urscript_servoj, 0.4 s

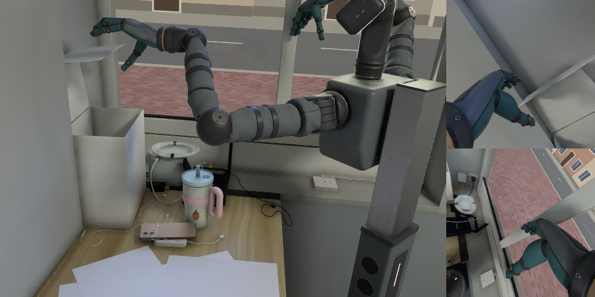R joints 154 36 -95 93 113 -99 58, 360 -108 557, 0 0 -100, 100 0 0, 96, tips 15 -12 123, 21 106 124, 4 106 125, -13 107 122, -28 104 102. L joints 73 79 -36 106 20 -76 52, 485 512 530, 57 54 -61, -44 -43 -79, 92, tips 16 6 124, 21 -100 125, 4 -101 125, -13 -100 122, -28 -99 105. Torso joints 728. Camera -508 961 712, 70 -59 -39, -63 -77 4
servoj([2.6872, 0.6281, -1.6649, 1.6283, 1.9638, -1.7310, 1.0152]) # right
rq_move(0) # right
set_thumb([0.015, -0.012, 0.123]) # right
set_index([0.021, 0.106, 0.124]) # right
set_middle([0.004, 0.106, 0.125]) # right
set_ring([-0.013, 0.107, 0.122]) # right
set_little([-0.028, 0.104, 0.102]) # right
servoj([1.2658, 1.3835, -0.6262, 1.8483, 0.3457, -1.3192, 0.9108]) # left
rq_move(11) # left
set_thumb([0.016, 0.006, 0.124]) # left
set_index([0.021, -0.100, 0.125]) # left
set_middle([0.004, -0.101, 0.125]) # left
set_ring([-0.013, -0.100, 0.122]) # left
set_little([-0.028, -0.099, 0.105]) # left
set_torso([0.728])

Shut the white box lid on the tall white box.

servoj([1.1655, 1.4246, -0.6571, 1.8313, 0.2822, -1.2139, 1.0254]) # left
rq_move(10) # left
set_thumb([0.015, 0.007, 0.124]) # left
set_middle([0.004, -0.100, 0.125]) # left
set_ring([-0.013, -0.100, 0.121]) # left
set_little([-0.028, -0.100, 0.105]) # left
